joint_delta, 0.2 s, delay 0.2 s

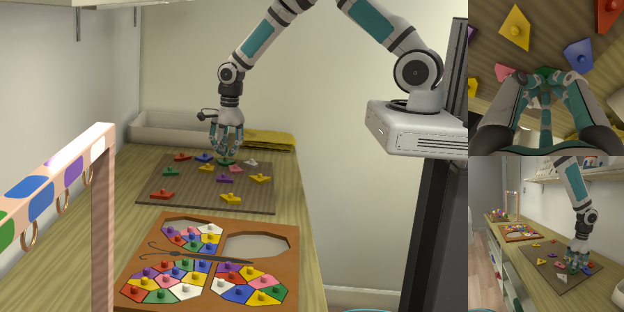R joints 23 45 97 0 37 89, 574 -212 816, 0 0 -100, -38 -93 0, 22, tips 0 -19 146, 18 -6 146, 11 15 147, -11 16 147, -18 -6 147. Torso joints 677. Base. Camera 493 1521 1313, 3 -96 -28, -100 -5 7

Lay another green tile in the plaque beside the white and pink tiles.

R499515496500489504494t500504500i497502500m497497500r502496500l504501500 B500500500
